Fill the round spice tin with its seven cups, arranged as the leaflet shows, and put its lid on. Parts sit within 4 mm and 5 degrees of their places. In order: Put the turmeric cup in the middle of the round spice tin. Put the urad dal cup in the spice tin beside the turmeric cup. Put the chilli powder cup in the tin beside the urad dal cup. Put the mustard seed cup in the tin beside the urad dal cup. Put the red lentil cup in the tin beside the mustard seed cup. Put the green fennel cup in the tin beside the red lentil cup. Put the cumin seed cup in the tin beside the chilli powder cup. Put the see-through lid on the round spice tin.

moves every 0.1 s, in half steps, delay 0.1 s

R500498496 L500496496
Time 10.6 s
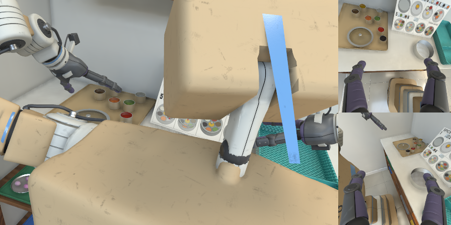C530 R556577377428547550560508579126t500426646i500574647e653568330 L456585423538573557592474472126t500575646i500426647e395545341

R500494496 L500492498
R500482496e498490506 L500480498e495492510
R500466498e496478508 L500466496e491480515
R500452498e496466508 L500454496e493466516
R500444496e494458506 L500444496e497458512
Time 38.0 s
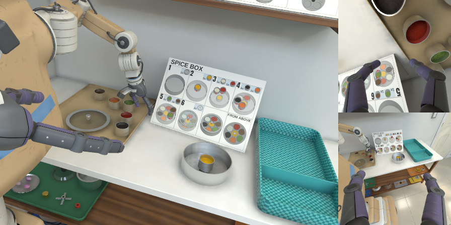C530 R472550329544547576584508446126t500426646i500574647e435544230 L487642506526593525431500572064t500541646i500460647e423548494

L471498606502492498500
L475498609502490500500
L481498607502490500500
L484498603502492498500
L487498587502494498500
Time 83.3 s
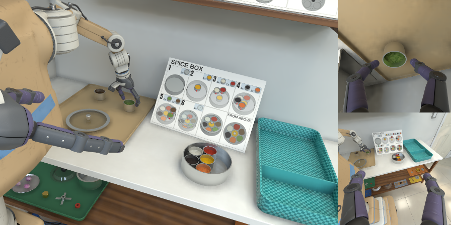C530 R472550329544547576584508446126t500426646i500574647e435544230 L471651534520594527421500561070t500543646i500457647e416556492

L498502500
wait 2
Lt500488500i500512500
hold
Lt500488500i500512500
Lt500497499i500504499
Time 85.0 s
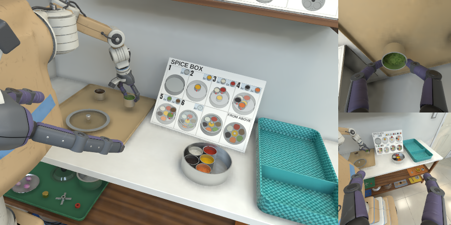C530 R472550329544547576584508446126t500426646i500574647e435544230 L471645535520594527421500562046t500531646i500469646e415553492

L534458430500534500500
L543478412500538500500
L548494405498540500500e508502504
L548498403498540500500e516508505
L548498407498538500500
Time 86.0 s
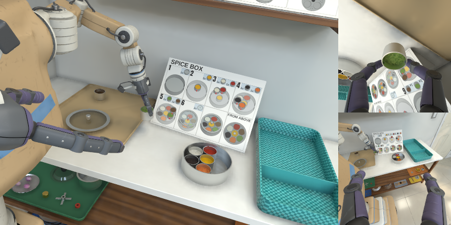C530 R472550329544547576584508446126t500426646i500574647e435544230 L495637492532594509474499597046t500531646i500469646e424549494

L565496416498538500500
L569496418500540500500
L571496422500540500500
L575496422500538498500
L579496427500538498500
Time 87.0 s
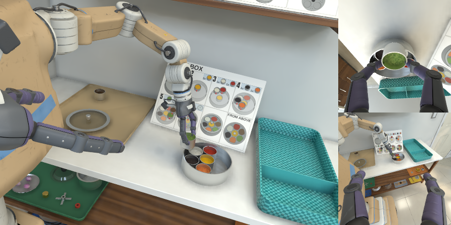C530 R472550329544547576584508446126t500426646i500574647e435544230 L536637451530594485543500590046t500531646i500469646e471550485

L578496439500536500500e584492429
L569496446502532498500
L553498455500524498500
L538500466500518498500
L525498478500512498500
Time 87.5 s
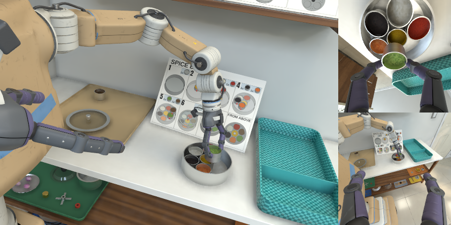C530 R472550329544547576584508446126t500426646i500574647e435544230 L555638436524594477568501573046t500531646i500469646e490549469

L519498481500510498500
L511498487500506498500
hold
L498496498
hold
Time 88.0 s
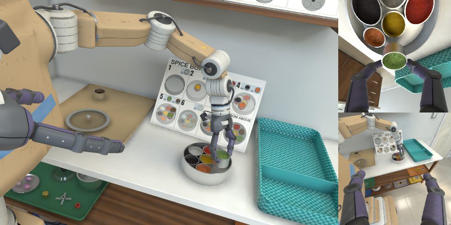C530 R472550329544547576584508446126t500426646i500574647e435544230 L560638432523594475574500567046t500531646i500469646e495550463

hold
L496502498504500502500
L496508498508500506500
L498512496
L498514496
L496520500
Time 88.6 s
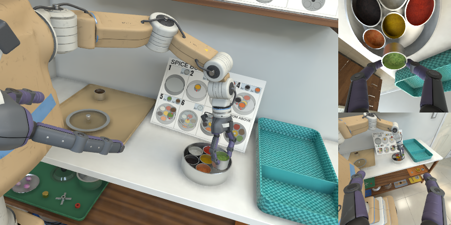C530 R472550329544547576584508446126t500426646i500574647e435544230 L561640432520595478574500567046t500531646i500469646e497551460

L496524500
L498528498
L498530498
L496528500
L496524500
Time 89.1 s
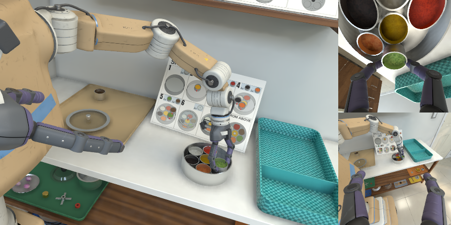C530 R472550329544547576584508446126t500426646i500574647e435544230 L561649432520595478574500567046t500531646i500469646e498556457

L496516498
L498508498
hold
hold
L496496500
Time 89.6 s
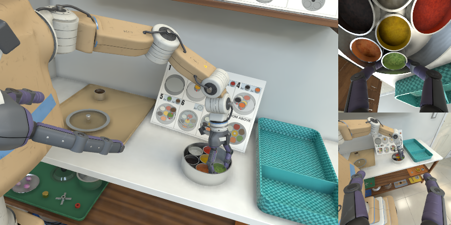C530 R472550329544547576584508446126t500426646i500574647e435544230 L561653432520595478574500567046t500531646i500469646e498558456

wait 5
L494496498
hold
hold
hold
L498494500t500496499i500507499
Lt500501500i500501500
Lt500502500i500498500
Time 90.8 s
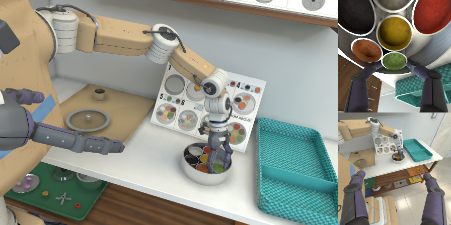C530 R472550329544547576584508446126t500426646i500574647e435544230 L560653432520595478574500567046t500531646i500468646e498558456

L496492498t500504500i500496500
L496478498i500496500
L496464500
L492452504500496500500t500502500
L483448509500490500500
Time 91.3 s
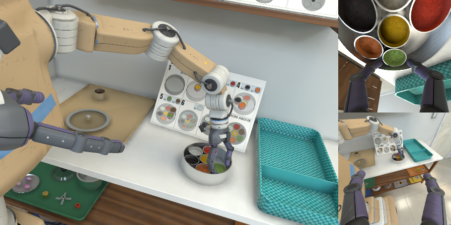C530 R472550329544547576584508446126t500426646i500574647e435544230 L560648432520595478574500568055t500536646i500464647e497554459

L462456530500482500500
L441470550500476500500
L424484567500470500500
L420494571500468500500
L415500575500466500500
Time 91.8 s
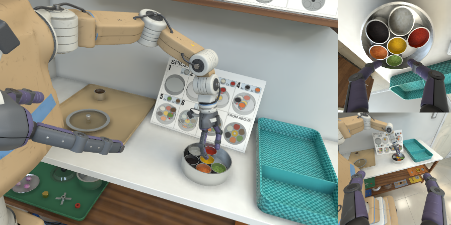C530 R472550329544547576584508446126t500426646i500574647e435544230 L550640442525595482561499579057t500537646i500464647e486551474

L418498571500466500500
L415498573500466500500
L415498575500466500500
L415498575500466498500e408500536
L415498575500466498500e402504530
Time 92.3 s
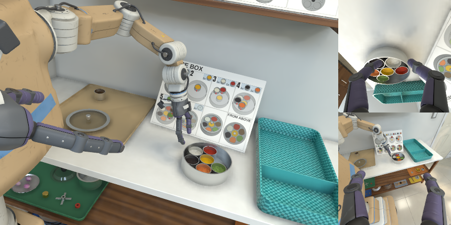C530 R472550329544547576584508446126t500426646i500574647e435544230 L526641464530595492530498595057t500537646i500464647e458549491

L415498573500468500500e404502524
L417498573500466500500e409502514
L417500573500466500500
L417500575500466500500
L417498575500466498500
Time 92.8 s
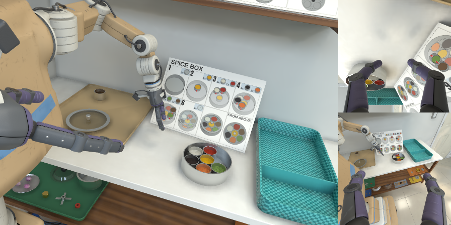C530 R472550329544547576584508446126t500426646i500574647e435544230 L507641481532595501503498600057t500537646i500464647e438550495

L417498573500468498500
L417498573500468500500e423496487
L417498573502466500500e429498484
L417498575502464498500e433500484
L417498573500466498500
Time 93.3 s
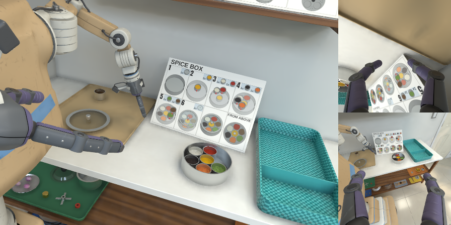C530 R472550329544547576584508446126t500426646i500574647e435544230 L485641502531594510473499596057t500537646i500464647e416548492

L417498573500466498500
L417498573500466500500
L417498575502466500500
L417498575502466498500e467504484
L419498573500466498500e473508486
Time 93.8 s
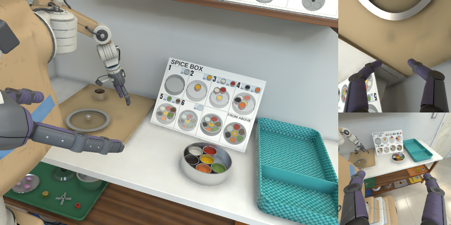C530 R472550329544547576584508446126t500426646i500574647e435544230 L462642523527594521442499581057t500537646i500464647e401547486

L417498573500466498500e479506489
L422498569502468500500e488508493
L424498569502468500500e496498500
L432496560502472500500e506490504
L443496551502476500500
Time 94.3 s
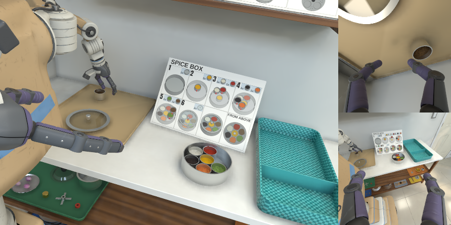C530 R472549329544547576584508446126t500426646i500574647e435544230 L441642543521594528421500561057t500537646i500464647e398547485

L458496537502482500500
L470498528500486498500
L477498521500490500500
L483498513502492500500
L488496507
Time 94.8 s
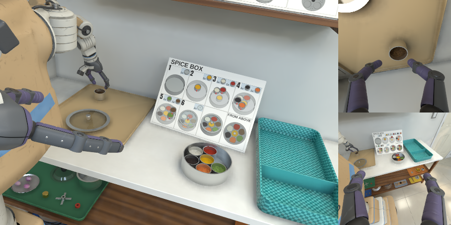C530 R472550329544547576584508446126t500426646i500574647e435544230 L433642551518594530413500550057t500537646i500464647e400548486

L494496502
hold
hold
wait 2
L500498498
hold
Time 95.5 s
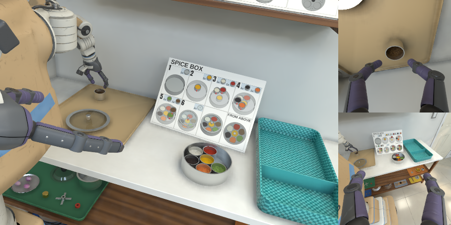C530 R472550329544547576584508446126t500426646i500574647e435544230 L431642552517593531412500548057t500537646i500464647e400548486

hold
hold
L500512502t500506500i500493500
L502526508
L503534510
L503534510
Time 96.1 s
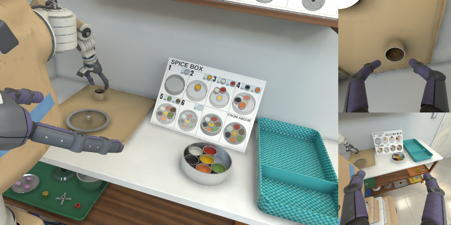C530 R472550329544547576584508446126t500426646i500574647e435544230 L432646553517593531413500548067t500542646i500459647e402552487

L504530508500500500500
L504524506
hold
L500502500
hold
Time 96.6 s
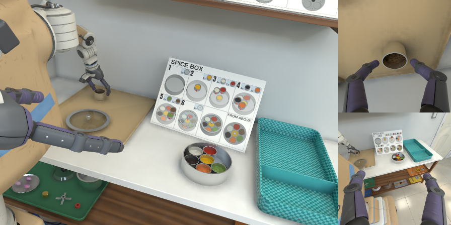C530 R472550329544547576584508446126t500426646i500574647e435544230 L433652555517593531413500549069t500543646i500457647e406557488

hold
Lt500494500i500506500
Lt500488500i500512500
Lt500488500i500512500
Lt500499500i500502500
Lt500496500i500506499
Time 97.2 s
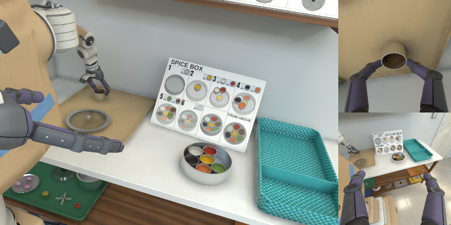C530 R472550329544547576584508446126t500426646i500574647e435544230 L433653555517593531413500548049t500533646i500467647e406557488

Lt500493499i500511498
Lt500490498i500514497
hold
L498494498t500490498i500514497
L498480498t500491498
L498462498
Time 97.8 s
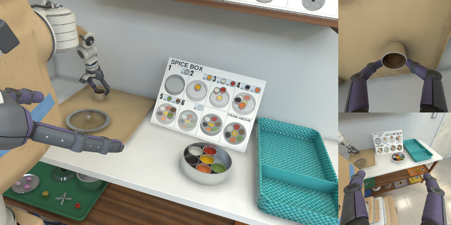C530 R472550329544547576584508446126t500426646i500574647e435544230 L433652555517593531413500548046t500531646i500469646e406556488

L500448498
L504440494498502500500
L521438479498508500500
L542442463500512500500
L563456446500514500500
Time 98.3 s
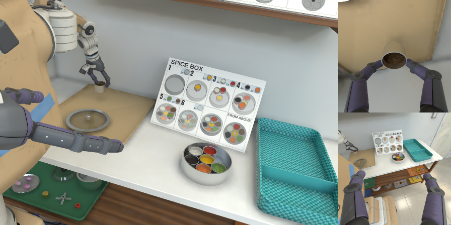C530 R472550329544547576584508446126t500426646i500574647e435544230 L435640553518594530414500550046t500531646i500469646e403547488

L576472435500516500500
L582482429500516500500
L582484429498516498500
L582484429498516498500
L583484427498516500500
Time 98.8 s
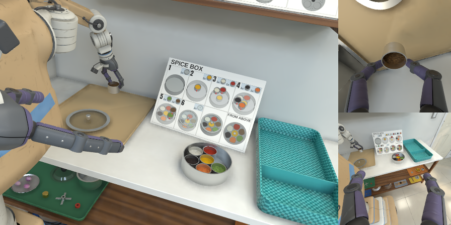C530 R472550329544547576584508446126t500426646i500574647e435544230 L457633535522594528422500563046t500531646i500469646e403540488

L583484427500516500500
L580486431500516500500
L582488429498516498500e549508517
L582488429498516498500e555512517
L582490429500516500500
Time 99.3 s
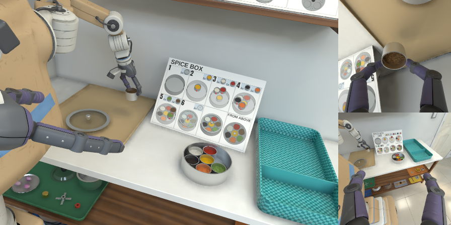C530 R472550329544547576584508446126t500426646i500574647e435544230 L477630519525594525431499572046t500531646i500469646e412540491

L582490429500516500500
L580494429498514500500
L583496427498516500500
L585500427500516498500
L582500429500516498500e588526499
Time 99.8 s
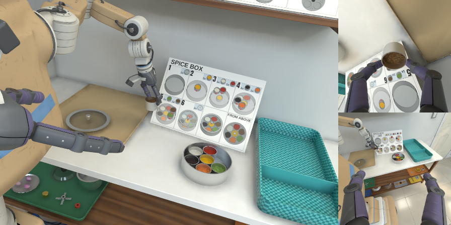C530 R472550329544547576584508446126t500426646i500574647e435544230 L500629500528594520442500581046t500531646i500469646e431541495

L580500429500516500500
L582502429500516500500
L582506429500516500500
L583506427500514498500
L583506427500514498500
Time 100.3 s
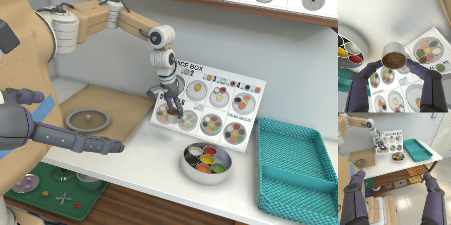C530 R472550329544547576584508446126t500426646i500574647e435544230 L522631482531594516454500589046t500531646i500469646e455547492

L583508427500516498500
L580510429500516500500
L578510431500516500500
L578510431500516498500
L576508433500514498500
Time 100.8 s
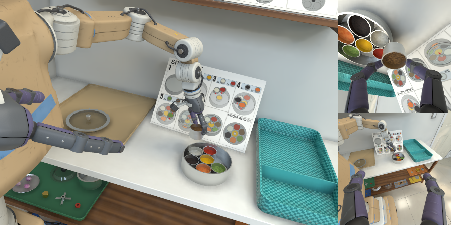C530 R472550329544547576584508446126t500426646i500574647e435544230 L545634463532594512466500594046t500531646i500469646e478552481

L568506440500512498500
L555504449500510498500
L538504464500508498500
L528502474500506498500
L519502481500504498500
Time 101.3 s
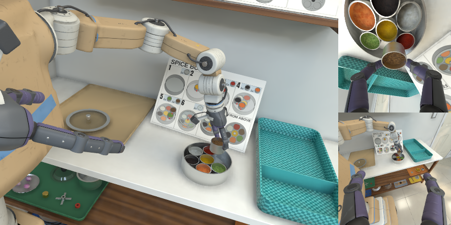C530 R472550329544547576584508446126t500426646i500574647e435544230 L561637449534594508476500597046t500531646i500469646e492556467

L515500485500504498500
L507498490
L500496496
hold
hold
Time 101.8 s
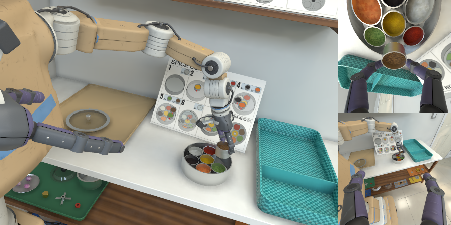C530 R472550329544547576584508446126t500426646i500574647e435544230 L565638446535594507479501598046t500531646i500469646e494556463

hold
hold
L496496500
L494496500
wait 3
L500502500500500504500
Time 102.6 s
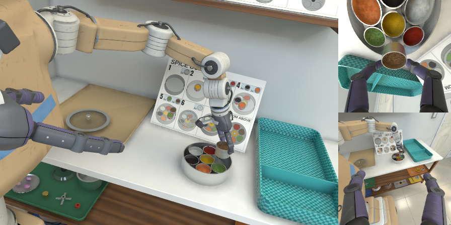C530 R472550329544547576584508446126t500426646i500574647e435544230 L565638446535594507479501598046t500531646i500469646e494556464

L502508500500500508500
L502512498
L500514500
L496520500
L496524500
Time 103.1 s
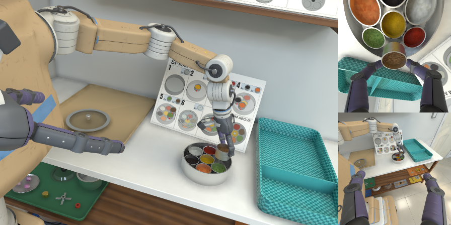C530 R472550329544547576584508446126t500426646i500574647e435544230 L566641447531595507479500598046t500531646i500469646e496558460

L498528498
L496530498
L496528498
L496524500
L496516500
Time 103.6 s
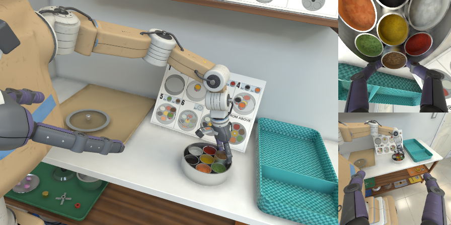C530 R472550329544547576584508446126t500426646i500574647e435544230 L566650447531595507479500598046t500531646i500469646e496562458

L496508498
hold
hold
hold
Lt500495499i500507499
L498494500t500501500i500501500
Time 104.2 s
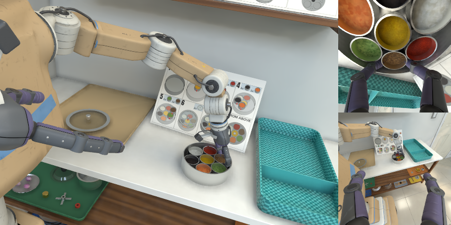C530 R472550329544547576584508446126t500426646i500574647e435544230 L566653447531595507479500598046t500531646i500469646e496563458

Lt500502500i500498500
L496492498t500504500i500496500
L496478498t500503500i500496500
L496464500t500503500
L490452501500496500500t500502500e501472510
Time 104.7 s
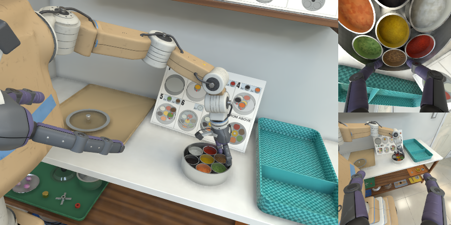C530 R472550329544547576584508446126t500426646i500574647e435544230 L566650447531595507479500598054t500535646i500465646e496563458

L480446507500492500500i500499500
L451458515500488502500
L422474527500482502500t500501500
L404490536500478502500
L396496538500476500500
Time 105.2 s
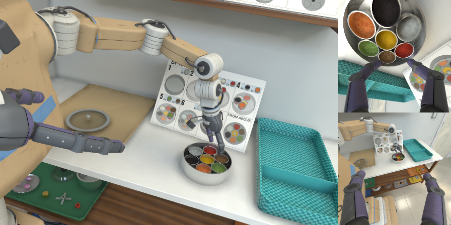C530 R472550329544547576584508446126t500426646i500574647e435544231 L554641451530595510469500595057t500537646i500464646e491557468

L392500537500476500500
L389502539500476502500
L394502538498478502500
L391502539498478502500
L391502539498476502500
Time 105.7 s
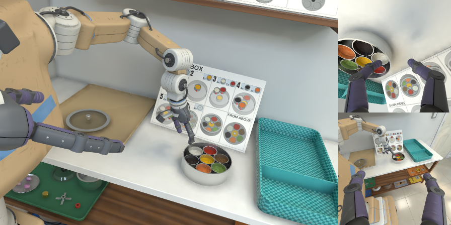C530 R472550329544547576584508446126t500426646i500574647e435544230 L524642462528595516448501585057t500537646i500464646e470553486

L391502539500476502500
L391502539500476502500
L394500538498478502500
L391500539498476502500e424470523
L391500539500476502500e425472517
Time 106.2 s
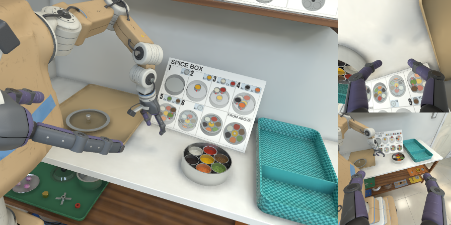C530 R472550329544547576584508446126t500426646i500574647e435544230 L499642472523595520432501574057t500537646i500464646e456547492

L394502538500478502500e421470511
L391502539500476502500e415466507
L393500540498476502500
L393500540498476500500
L394502538500478500500
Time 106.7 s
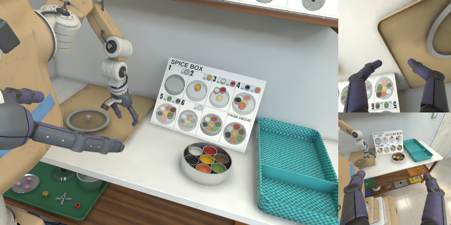C530 R472550329544547576584508446126t500426646i500574647e435544230 L468644483517595525417500555057t500537646i500464646e428536494

L392500537500478500500e393474475
L396500538498478500500e392478465
L398500536498478500500e420470465
L412500531500482500500e461462476
L424498527500484502500e485466483
